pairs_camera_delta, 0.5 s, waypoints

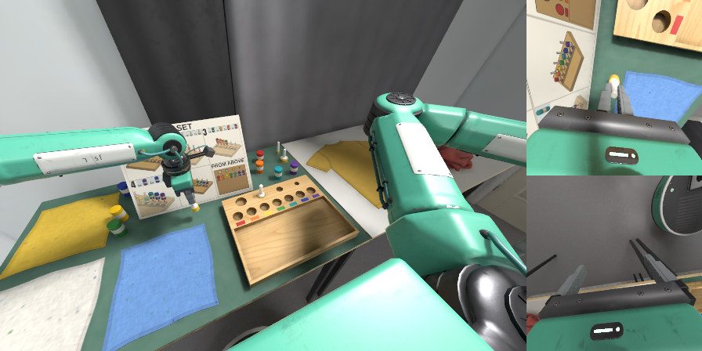R 618 156 411, 0 75 66, -92 26 -29, 110. L -229 71 558, 0 74 67, 39 62 -68, 12. Base. Camera 531, 0 -75 -66

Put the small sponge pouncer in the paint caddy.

R: position x=+0 y=+0 z=+0 | L: position x=+75 y=-38 z=-13 rotation rx=-0.1 ry=+0.0 rz=+0.0 grip=-1 | base forward=+0 left=+0 turn_left=+0.0
